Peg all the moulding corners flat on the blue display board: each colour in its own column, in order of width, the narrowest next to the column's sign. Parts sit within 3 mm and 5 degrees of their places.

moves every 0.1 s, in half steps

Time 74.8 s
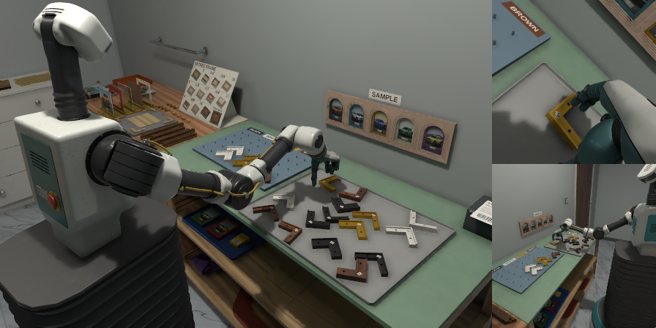C528 R562668538502600502569497572083t515498624i524595626m506597625r490540566l479539559e484633471

B499504478
B500502490
hold
hold
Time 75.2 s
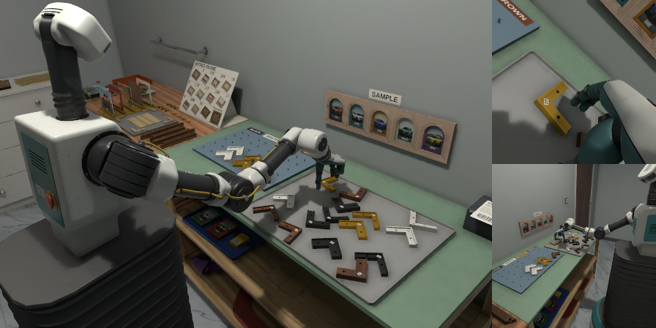C528 R564668534502600502571498570083t515498624i524595626m506597625r490540566l479539559e484633468

R497496500
hold
hold
hold
R498496476500508500500
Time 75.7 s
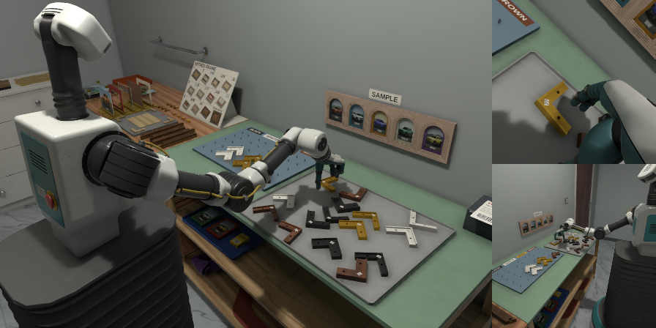C528 R564668534502600502571498570083t515498624i524595626m506597625r490540566l479539559e484633468

R501496450500516500500
R502496418500524500500
R503496401500528500500
R501498390500532500500
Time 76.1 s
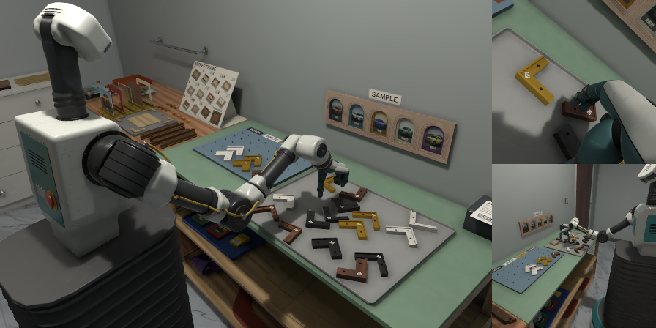C528 R565668517502600502582497557083t515498624i524595626m506597625r490540566l479539559e482642459

R500496392500532500500
R497496392500534500500
R496496391499534502500
R494498390499534502500
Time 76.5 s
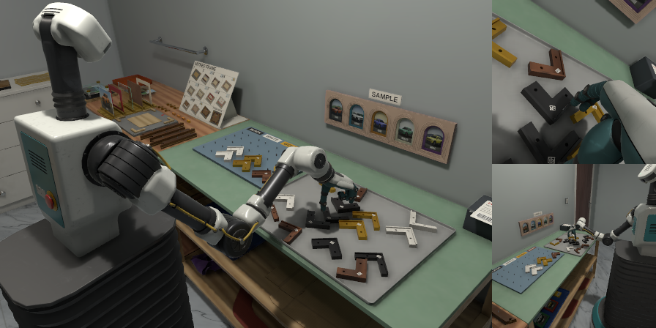C528 R564668495503600501593497536083t515498624i524595626m506596625r490540566l479539559e481651444

R496496391497532500500
R494498392498532499500
R493496391500534500500
R491498390500534500500
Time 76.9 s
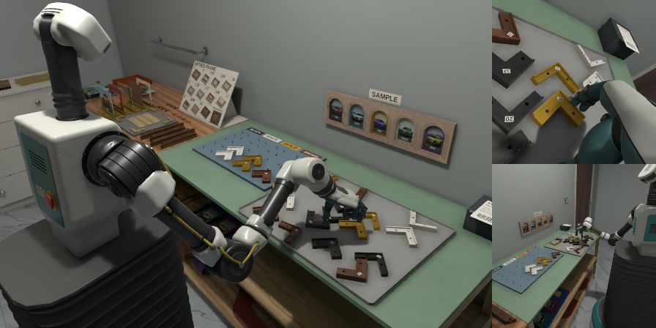C528 R563668473503600501599497513083t515498624i524595626m506596625r490540566l479539559e481655426

R492496393499534502500
R492498393499534502500
R490496394500536500500
R489496393500536500500
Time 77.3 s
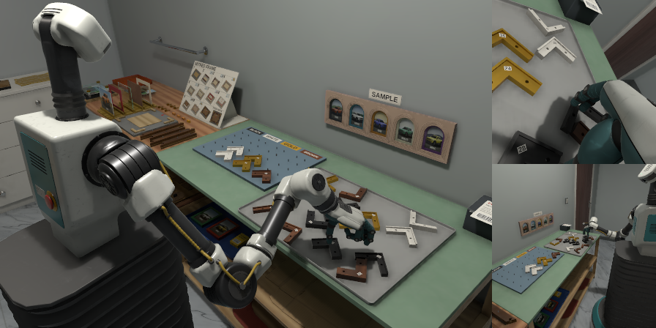C528 R562668451503600500599497489083t515498624i524595626m506596625r490540566l479539559e482652403

R490496399499536502500
R490502414499532502500
R493508440498524499500
R494510468498514499500
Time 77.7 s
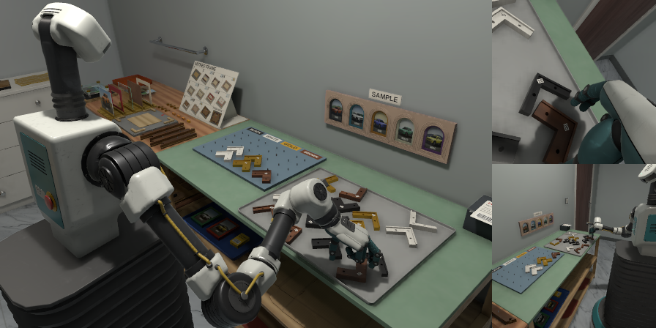C528 R561670435503600499595496469083t515498624i524595626m506596625r490540566l479539559e484642383

R497508490
hold
R499500502
hold
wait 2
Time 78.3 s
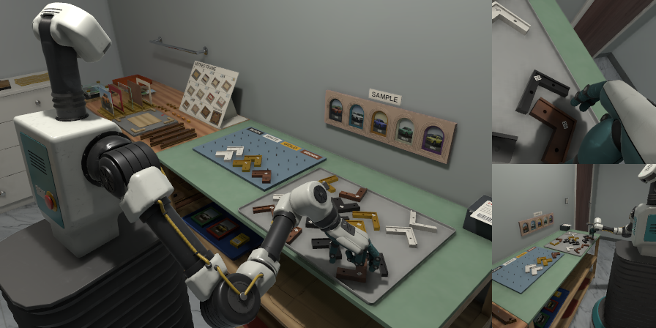C528 R561671434503600499595497468083t515498624i524595626m506596625r490540566l479539559e484642382

hold
R498496503
hold
hold
hold
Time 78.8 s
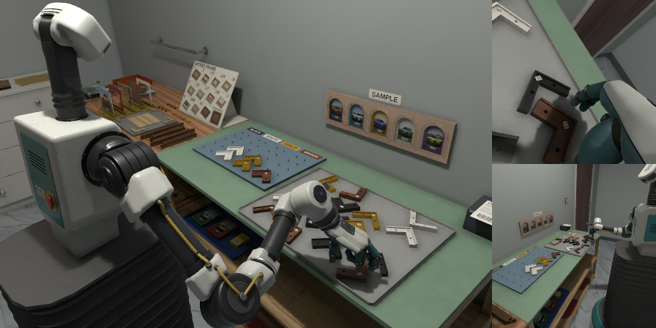C528 R560671435503600499595497468083t515498624i524595626m506596625r490540566l479539559e484643383

R500508497500498500500
R500518493
R499524494
R497522498
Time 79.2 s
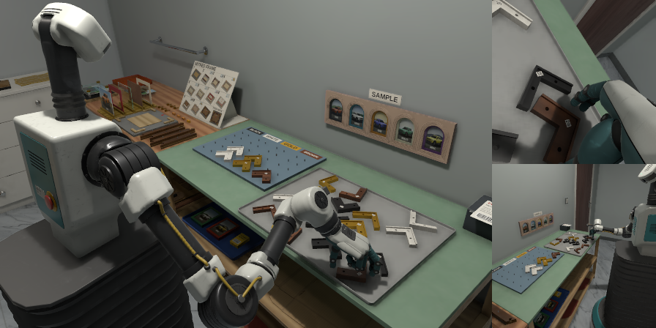C528 R561675434503600499595497469083t515498624i524595626m506596625r490540566l479539559e483643382

R497520500
R497516500t500505500i500496500m500495500
R499510502
R499504502500500500500t500504500i500496500m500495500
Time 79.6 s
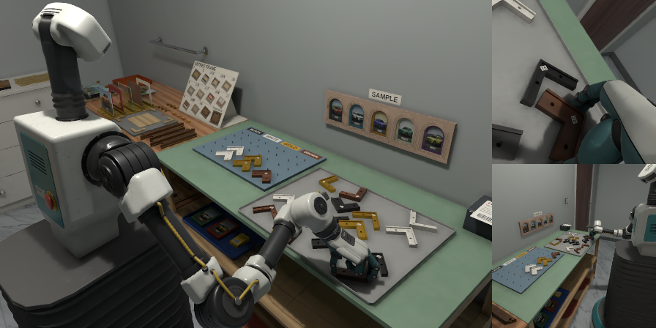C528 R561678434503600499595497469075t515502625i524592626m506592625r490540566l479539559e481645383

Rt500504500i500496500m500495500
R497498500t500501500m500495500
Rt500505500i500499500m500498500
Rt500520499i499493500m500492499r500500497l500500498
Rt501533497i499486500m500486498l501500497
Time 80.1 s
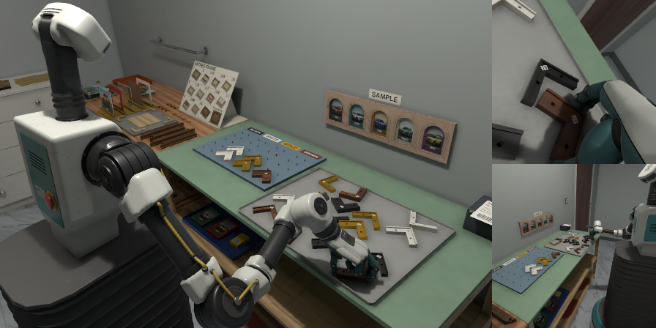C528 R561679434503600499595497469070t515505624i523590625m506590625r490540565l478539558e481646384

Rt502536496i499483500m500483498r500500497
Rt502537494i499481499m500480497r500500497l501501498
Rl500500498
Rr500500497l500500498
R499492502r500500497l500500498
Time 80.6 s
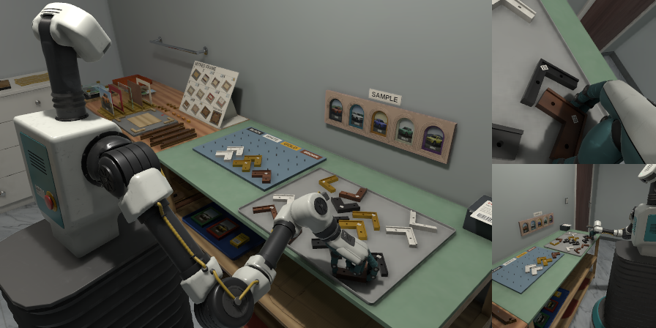C528 R561679434503600499595497469069t515506625i524589626m506589625r491540560l479540554e481646384

R497484500
R497472500r499501497l500501498
R497460500
R497456510500494500500
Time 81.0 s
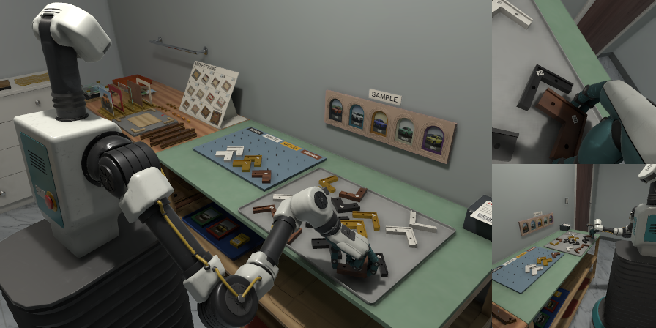C528 R561673434503600499595497469069t515506625i524589626m506589625r490541557l479541552e483643382

R494460531500486500500r500501499l500501499
R490472555500478500500
R485480579500470500500
R483488595500464500500t503536494r500501499
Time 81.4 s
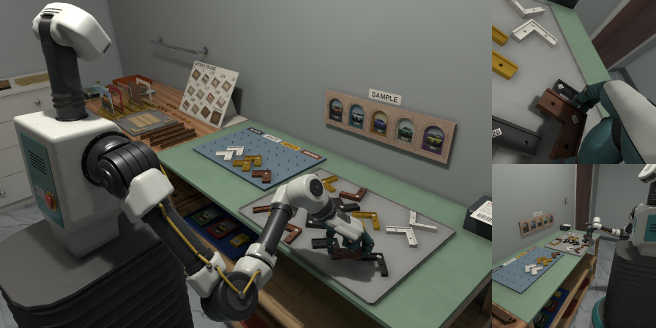C528 R559668446503600499599497486069t515506625i524589626m506589625r490542557l478541551e483647390

R482494602500460500500
R481496604500460500500
R480496601500462500500
R478496604501462498500
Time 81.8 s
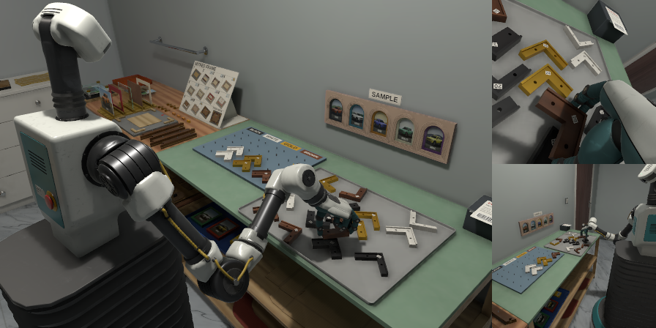C528 R555668467502600500599498513069t516505625i524589626m506589625r490542556l478541551e478656412

R478498607501460498500
R477496609500460500500
R477496609502462501500
R474496609503462500500
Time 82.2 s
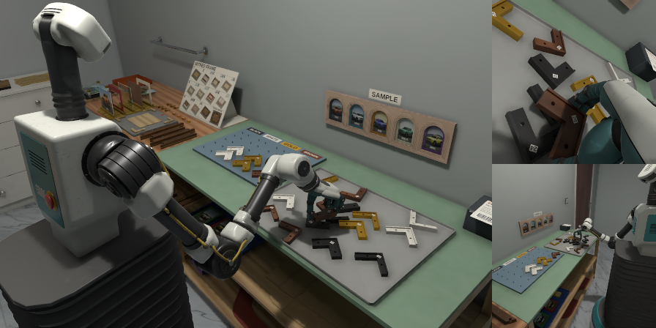C528 R551668489502600501592498540069t516505625i524589626m506589625r490542556l478541551e473658433

R474496609501462498500
R472496609501462498500
R472496609500462500500
R470496608502462501500
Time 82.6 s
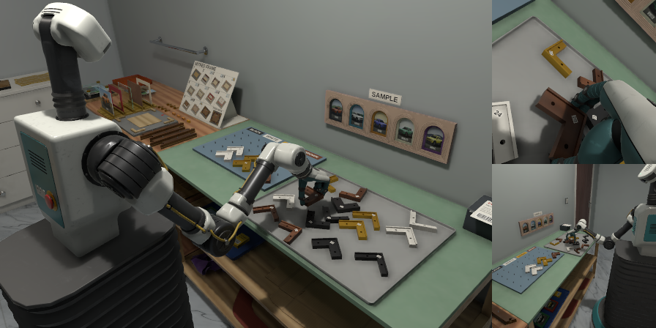C528 R546668512502600501578498563069t516505625i524589626m506589625r490542556l478541551e470654450

R470496605503462500500
R467496606503462500500
R467496606501464498500
R464494606500462500500
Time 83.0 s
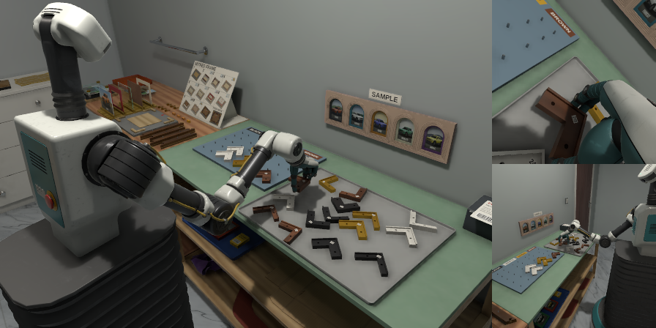C528 R540668534501600502558498581069t516505625i524589626m506589625r490542556l478541551e469647464

R464496603500462500500t501537494
R462496602503462500500
R459498602503462500500
R455496602503462500500
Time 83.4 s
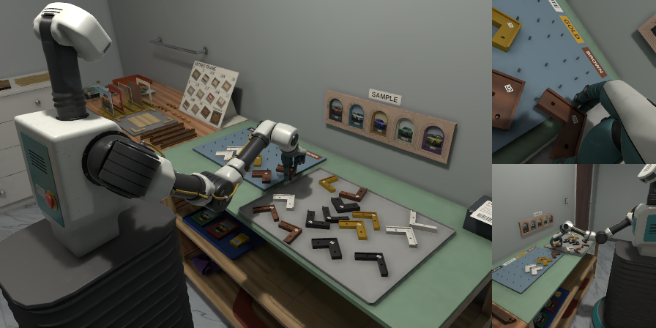C528 R532669555500600502534498594069t515505625i524589626m506589625r490542556l478541551e469636475

R450496598500462500500
R451498586500466500500
R456504567501472498500
R470510540503482500500
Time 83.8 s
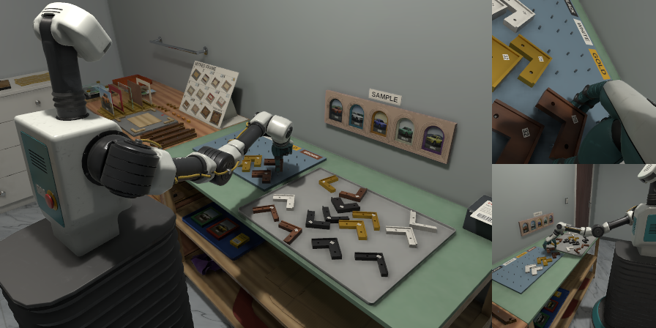C528 R524670571500600502512498599069t515505625i524589626m506589625r490542556l478541551e471621485

R484510518
R496504502
hold
hold
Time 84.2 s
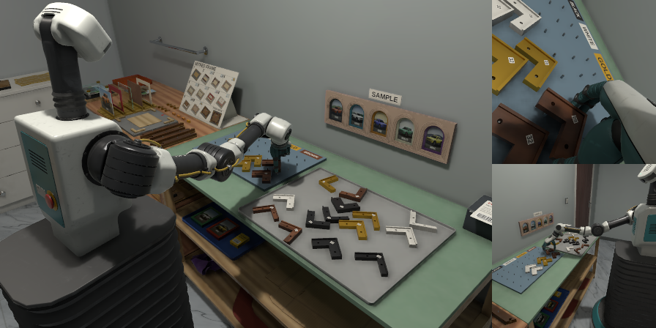C528 R523671573500600503510497599069t515505625i524589626m506589625r490542556l478541551e472619486

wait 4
R497496498
hold
hold
R499500494498500499500
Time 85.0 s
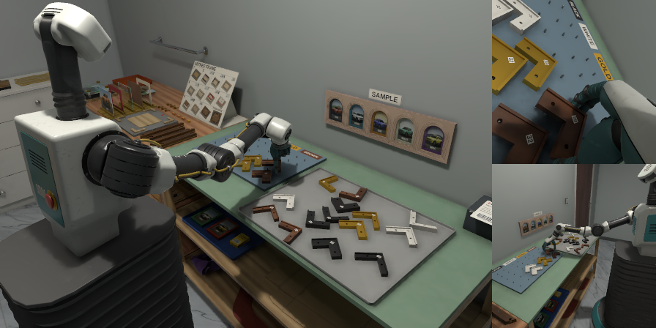C528 R523671572500600503510497599069t515505625i524589626m506589625r490542556l478541551e472619486

R503504492498500496500
R502508494
R500508497
R497508498
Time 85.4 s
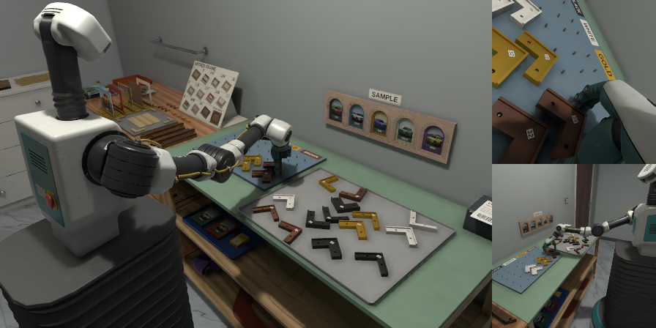C528 R524673572501600502510498599069t515505625i524589626m506589625r490542556l478541551e472619486

R497508498
R496512499
R496514499
hold
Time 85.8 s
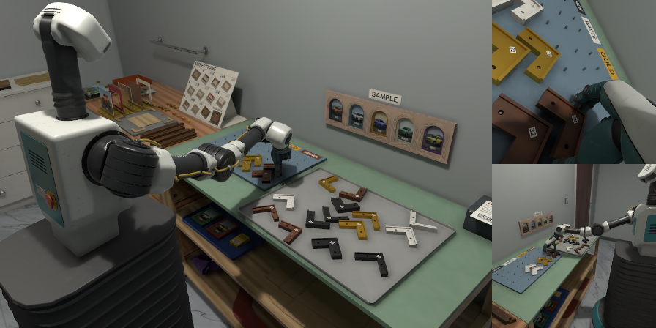C528 R524675572501600502510498599069t515505625i524589625m506589625r490542556l478541551e472619486

R497506498
hold
hold
hold
R497506498
